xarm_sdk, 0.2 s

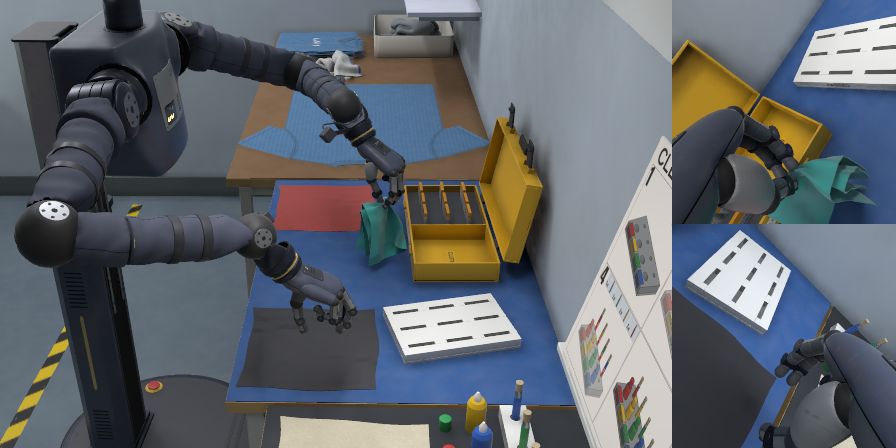R 457 -365 123, 1 0 -100, 98 19 1, 46, tips 15 16 124, 24 78 125, 6 77 125, -10 40 66, -22 39 60. L 552 45 158, 0 0 -100, -90 43 0, 0, tips 14 -41 124, 23 -55 123, 6 -54 126, -10 -43 56, -22 -42 51. Base. Camera 583 -1496 946, -8 87 -48, 100 8 -1
right.set_servo_cartesian([456.5, -365.0, 123.2, 179.7, 0.0, 101.2])
right.set_gripper_position(408)
right.move_thumb(14.8, 16.3, 124.3)
right.move_index(23.7, 77.7, 125.0)
right.move_middle(6.2, 77.1, 125.1)
right.move_ring(-9.9, 40.4, 66.2)
right.move_little(-21.7, 39.1, 59.7)
left.set_servo_cartesian([552.0, 44.7, 157.9, -180.0, -0.1, -115.2])
left.set_gripper_position(0)
left.move_thumb(13.9, -40.8, 123.7)
left.move_index(22.8, -55.1, 123.2)
left.move_middle(6.0, -53.7, 126.3)
left.move_ring(-10.3, -43.1, 55.9)
left.move_little(-22.0, -41.9, 50.8)
base.move(0.0, 0.0, 0.0)

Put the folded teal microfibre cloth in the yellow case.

right.set_servo_cartesian([456.7, -365.2, 123.1, 179.7, 0.0, 101.2])
right.set_gripper_position(411)
right.move_thumb(14.9, 15.9, 124.3)
right.move_index(23.7, 77.7, 124.9)
right.move_middle(6.1, 77.2, 125.0)
right.move_little(-21.6, 39.1, 59.8)
left.set_servo_cartesian([564.0, 47.6, 156.8, -180.0, -0.1, -107.2])
left.move_thumb(18.7, -69.6, 109.2)
left.move_index(21.1, -47.1, 119.4)
left.move_middle(4.8, -36.1, 116.5)
left.move_ring(-10.8, -43.5, 55.4)
left.move_little(-21.6, -41.8, 50.7)
